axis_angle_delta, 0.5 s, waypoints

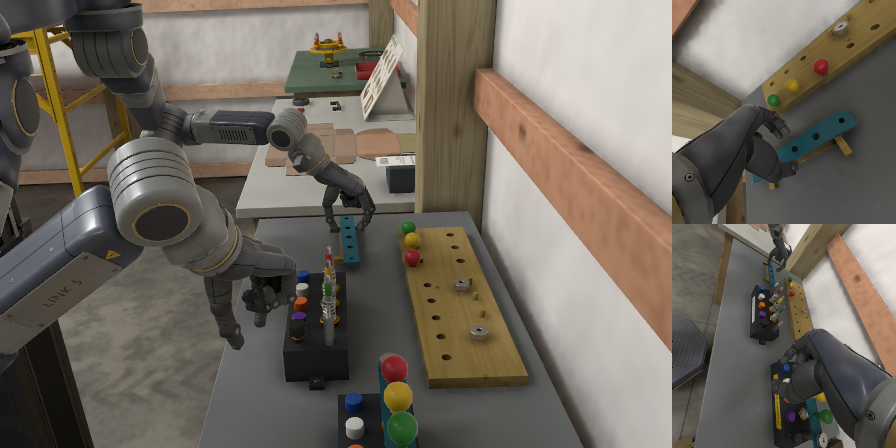R 365 -294 212, 0 0 -100, 46 89 0, 15, tips 15 25 124, 16 68 126, 6 43 74, -10 40 66, -22 39 60. L 477 299 52, 0 0 -100, -100 -4 0, 42, tips 15 -18 124, 24 -75 125, 6 -76 125, -10 -40 66, -21 -39 59. Base. Camera 482 -848 598, -2 90 -43, 100 1 -4

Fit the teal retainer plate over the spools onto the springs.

right position: 0.0 0.0 0.0; gripper: 1.5; thumb: 0.0 0.0 0.0; index: 0.0 -0.1 0.0; middle: 0.0 0.0 -0.1; ring: 0.0 0.0 0.0; little: 0.0 0.0 0.0
left position: 0.0 -0.1 -0.9; rotation: 0.40 -0.44 0.80 0.5; gripper: 4.2; thumb: 0.0 0.0 0.0; index: 0.0 0.0 0.0; middle: 0.0 0.0 0.0; ring: 0.0 0.1 0.0; little: 0.1 0.0 0.0
